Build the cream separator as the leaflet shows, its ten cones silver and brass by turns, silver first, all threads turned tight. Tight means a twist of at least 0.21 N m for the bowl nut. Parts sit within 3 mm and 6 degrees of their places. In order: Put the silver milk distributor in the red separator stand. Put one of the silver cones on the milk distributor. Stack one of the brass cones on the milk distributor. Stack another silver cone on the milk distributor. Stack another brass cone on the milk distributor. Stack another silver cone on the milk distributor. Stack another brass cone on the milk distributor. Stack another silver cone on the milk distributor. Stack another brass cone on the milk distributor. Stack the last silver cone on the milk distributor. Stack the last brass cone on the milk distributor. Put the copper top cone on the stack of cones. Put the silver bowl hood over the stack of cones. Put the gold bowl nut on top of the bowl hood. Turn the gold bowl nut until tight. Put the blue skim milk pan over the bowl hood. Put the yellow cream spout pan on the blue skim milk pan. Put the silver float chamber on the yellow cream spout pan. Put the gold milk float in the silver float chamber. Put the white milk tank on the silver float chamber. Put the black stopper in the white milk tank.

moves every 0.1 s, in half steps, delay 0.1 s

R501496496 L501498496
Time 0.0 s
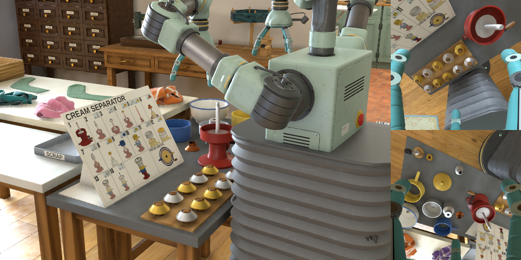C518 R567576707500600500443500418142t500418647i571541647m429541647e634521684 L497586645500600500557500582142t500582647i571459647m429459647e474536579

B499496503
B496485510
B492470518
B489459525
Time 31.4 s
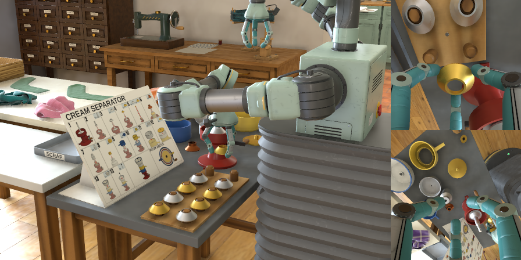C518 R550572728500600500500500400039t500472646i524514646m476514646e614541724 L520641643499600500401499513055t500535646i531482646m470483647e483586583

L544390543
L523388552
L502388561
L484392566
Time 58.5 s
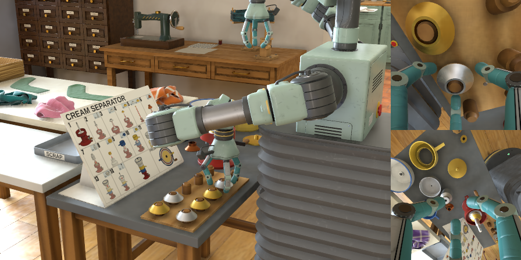C518 R550572728500600500500500400039t500472646i524514646m476514646e614541724 L515662613500600500407500536067t500542647i536479646m464479647e476598555

Lt500496500i497502500m504502500
Lt500495500i492505500m504503500
Lt500495500i496502500m504503500
Lt500495500i496502500m504503500
Lt500495500i497502500m505502500
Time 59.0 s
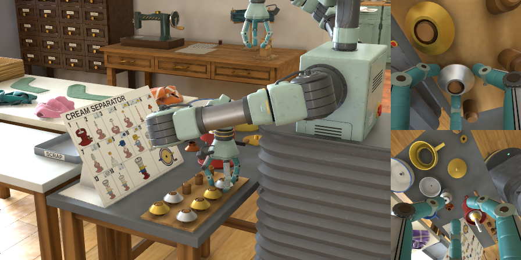C518 R550572728500600500500500400039t500472646i524514646m476514646e614541724 L515662613500600500407500536057t500536647i531482646m468482647e476598555

Lt500499500i498501500m503501500
L501496498t500499499i497502499m502501499
L501482498m502502499
L501468498i498501499
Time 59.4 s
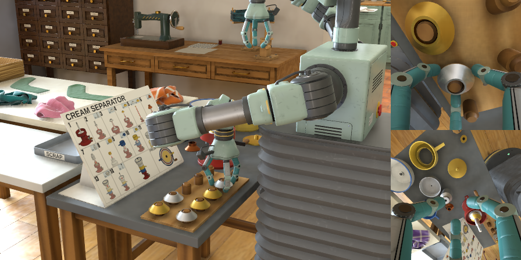C518 R550572728500600500500500400039t500472646i524514646m476514646e614541724 L515662613500600500407500536055t500536646i530483646m469482647e476598555

L501450498
L501438502
L500422516
L499408533
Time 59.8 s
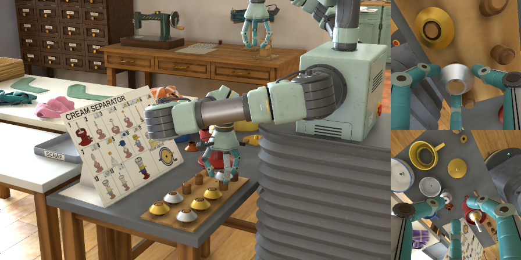C518 R550572728500600500500500400039t500472646i524514646m476514646e614541724 L515652614500600500407500536055t500536646i531483646m469482647e475591556

L499400551
L499398566
L498400578
L498404586
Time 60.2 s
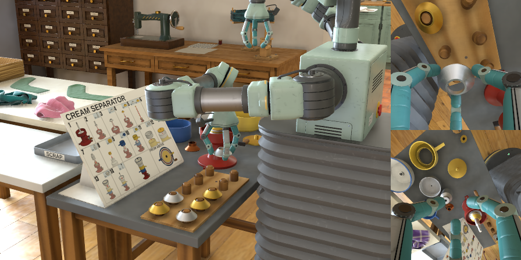C518 R550572728500600500500500400039t500472646i524514646m476514646e614541724 L515635625500600500407500536055t500536646i531483646m469482647e476579566

L496410592
L497416596
L496422600
L495426602
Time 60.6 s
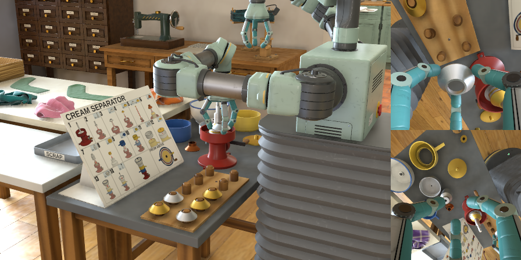C518 R550572728500600500500500400039t500472646i524514646m476514646e614541724 L514621642500600500407500536055t500536646i531483646m469482647e481568580

L494430606
L494436606
L495444604
L496456598
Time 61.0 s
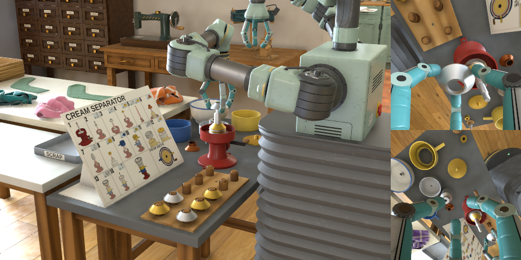C518 R550572728500600500500500400039t500472646i524514646m476514646e614541724 L514610660500600499407501536055t500536646i531483646m469482647e490558594

L497472582
L497490564
L498514537
L499534518
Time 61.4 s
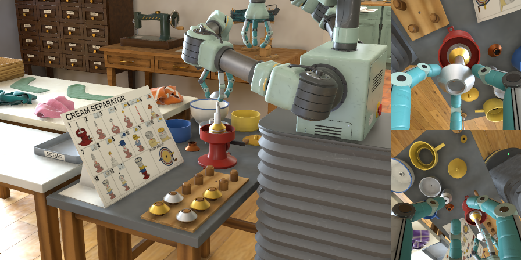C518 R550572728500600500500500400039t500472646i524514646m476514646e614541724 L513608673500600500407501536055t500536646i531483646m469482647e499555604

L499554504
L500566500
L501562496e494556507
L501548496e497544505
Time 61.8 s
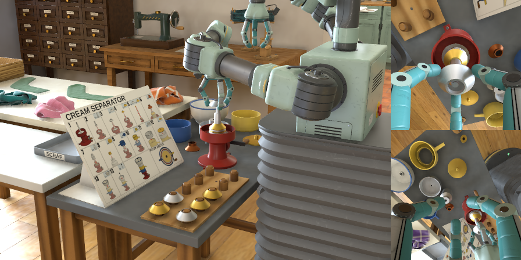C518 R550572728500600500500500400039t500472646i524514646m476514646e614541724 L513618674500600500407500536055t500536646i531483646m469482647e498563605

L503526497
hold
hold
L501498496
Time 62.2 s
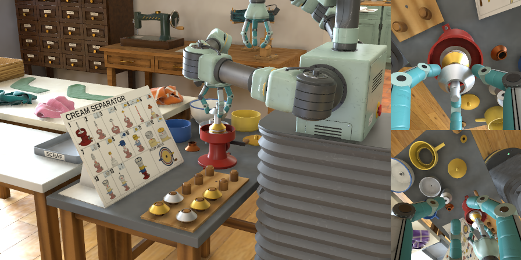C518 R550572728500600500500500400039t500472646i524514646m476514646e614541724 L513622674500600500407500536055t500536646i531483646m469482647e498566605

hold
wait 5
L502500494
L502502494
L502508494
